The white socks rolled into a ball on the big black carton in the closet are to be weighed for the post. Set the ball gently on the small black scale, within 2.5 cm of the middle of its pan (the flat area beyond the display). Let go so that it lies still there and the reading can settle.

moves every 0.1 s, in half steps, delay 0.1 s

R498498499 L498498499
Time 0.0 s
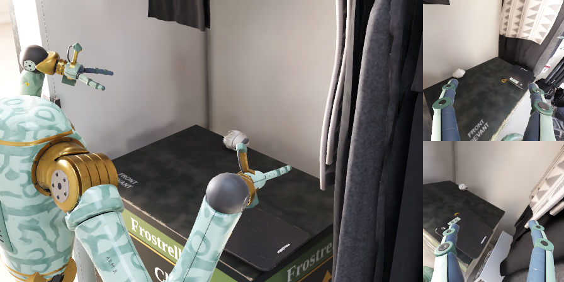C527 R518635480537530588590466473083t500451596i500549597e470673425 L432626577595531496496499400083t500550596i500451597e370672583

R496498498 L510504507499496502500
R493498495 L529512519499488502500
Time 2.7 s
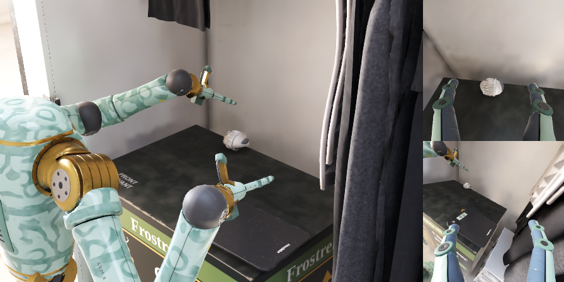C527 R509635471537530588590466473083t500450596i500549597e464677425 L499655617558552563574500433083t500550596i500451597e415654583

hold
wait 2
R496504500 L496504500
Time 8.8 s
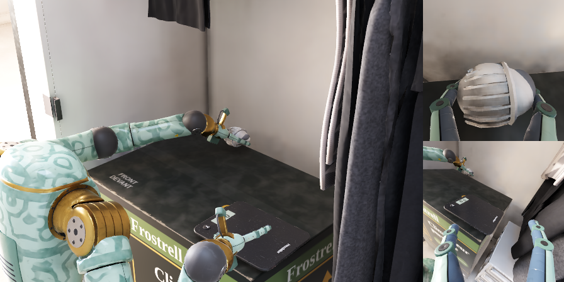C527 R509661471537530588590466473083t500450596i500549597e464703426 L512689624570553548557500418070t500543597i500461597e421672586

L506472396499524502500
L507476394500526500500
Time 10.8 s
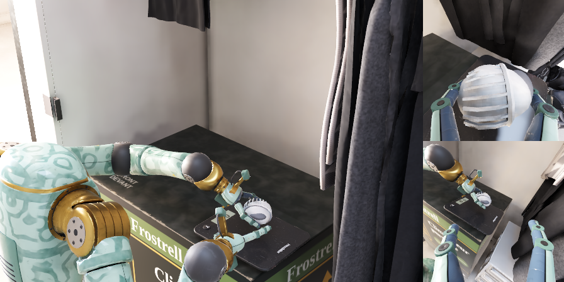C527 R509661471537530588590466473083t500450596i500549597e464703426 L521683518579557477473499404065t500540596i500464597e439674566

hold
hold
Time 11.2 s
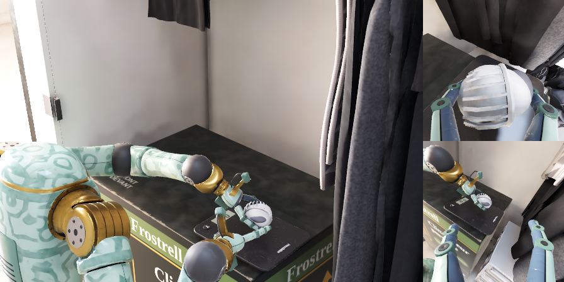C527 R509661471537530588590466473083t500450596i500549597e464703426 L521684517579556477472499404065t500540596i500464597e439674566

L502528501
L497524501
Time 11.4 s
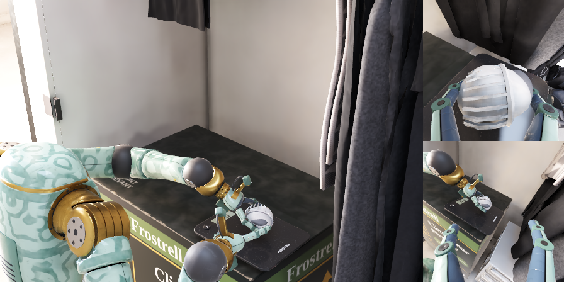C527 R509661471537530588590466473083t500450596i500549597e464703426 L522687517579556477472499404064t500540596i500464597e439675565

L496516500
L496510498
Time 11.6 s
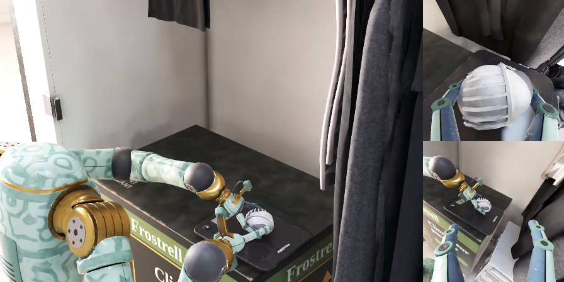C527 R509661471537530588590466473083t500450596i500549597e464703426 L522689517579556477472499404064t500539596i500464597e439677565

L498504499
Lt500491501i500510500
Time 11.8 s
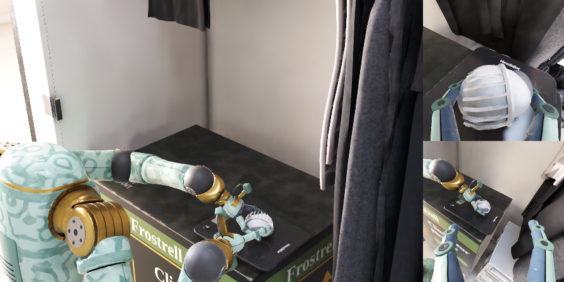C527 R509661471537530588590466473083t500450596i500549597e464703426 L522691517579556477472499404064t500539596i500464597e439678565

L497500501
hold
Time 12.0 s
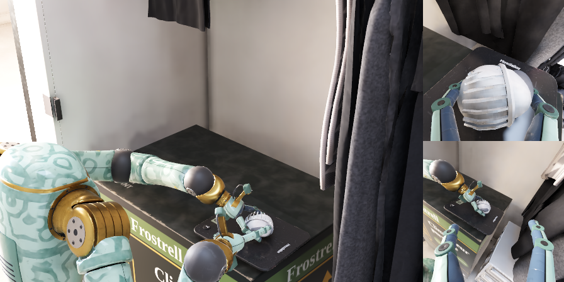C527 R509661471537530588590466473083t500450596i500549597e464703426 L522691517579556477472499404063t500539596i500465597e439678565

Lt500493500i500507500
Lt500498500i500502500
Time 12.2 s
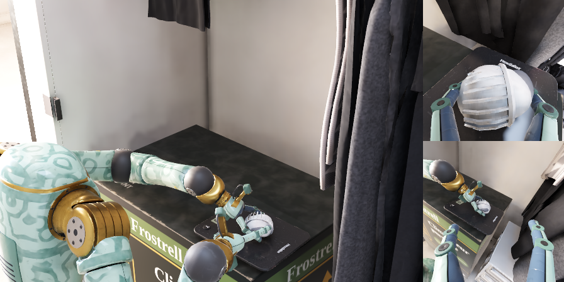C527 R509661471537530588590466473083t500450596i500549597e464703426 L522691517579556477472500404063t500539597i500465597e439678565

Lt500502500i500499500
Lt500504500i500497500
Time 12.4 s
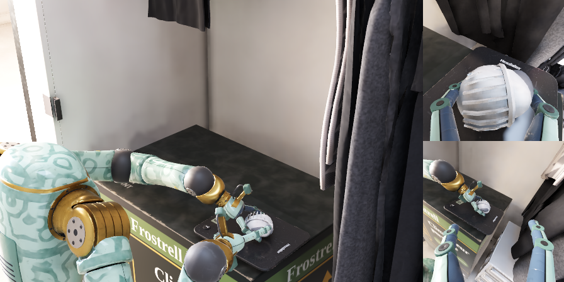C527 R509661471537530588590466473083t500450596i500549597e464703426 L522691517579556477472500404063t500539596i500465596e439678565

Lt500505500i500495500
Lt500515496i500481497
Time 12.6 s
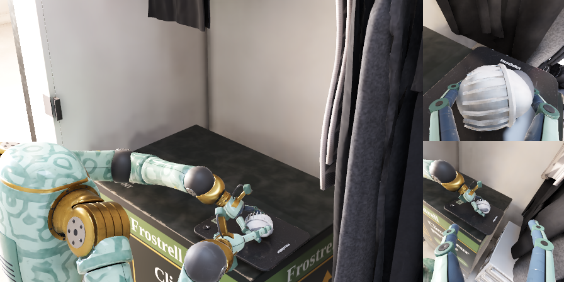C527 R509661471537530588590466473083t500450596i500549597e464703426 L522691517579557477472500404068t500542596i500463596e439678565

Lt500516494i500479494
Lt500510496i500485495
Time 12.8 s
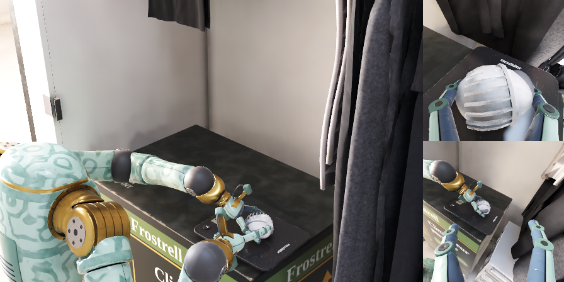C527 R509661471537530588590466473083t500450596i500549597e464703426 L522691517579557477472500404080t500548596i500457596e439678565

Lt500504498i500494497
hold
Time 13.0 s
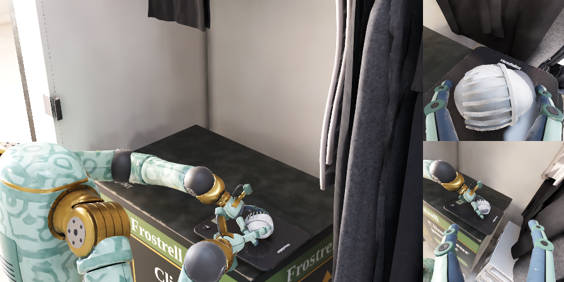C527 R509661471537530588590466473083t500450596i500549597e464703426 L522691517579556477472499404083t500557592i500444592e439678565

hold
hold
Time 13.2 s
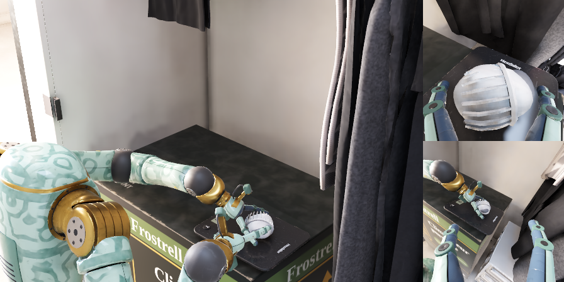C527 R509661471537530588590466473083t500450596i500549597e464703426 L522691517579556477472499404083t500558591i500442592e439678565

L496496500
L488492502
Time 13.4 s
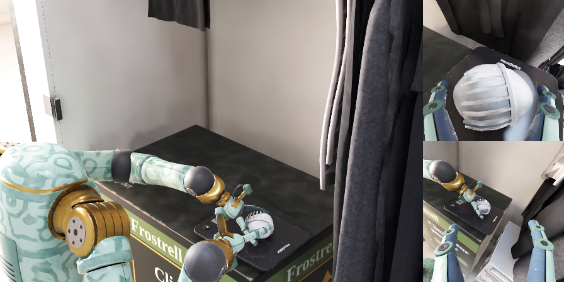C527 R509661471537530588590466473083t500450596i500549597e464703426 L522691517579556477472499404083t500559591i500442592e439678565

L479486504
L468474508
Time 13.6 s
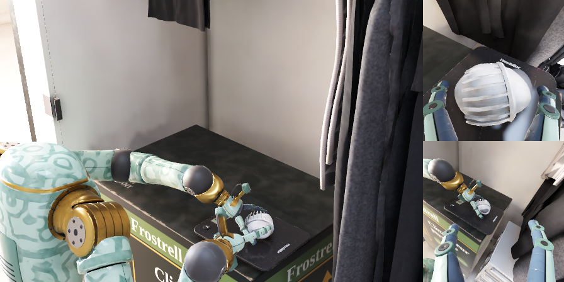C527 R509661471537530588590466473083t500450596i500549597e464703426 L520690517579557477472500404083t500559591i500442592e438678566

L458462512e483496525
L449450513
